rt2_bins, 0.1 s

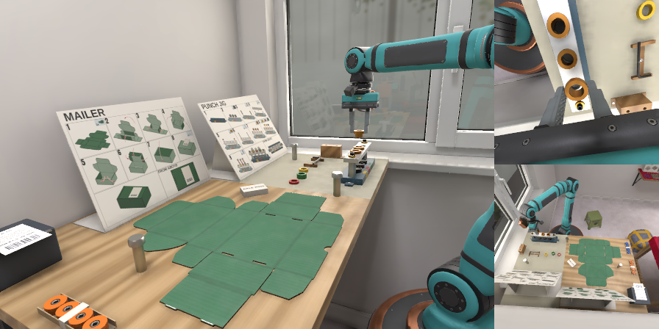R 372 -205 143, 0 1 -100, 100 -4 0, 34. Camera 228 880 331, 46 -85 -27, -89 -46 -7

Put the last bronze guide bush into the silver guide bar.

0 128 128 124 128 128 128 255
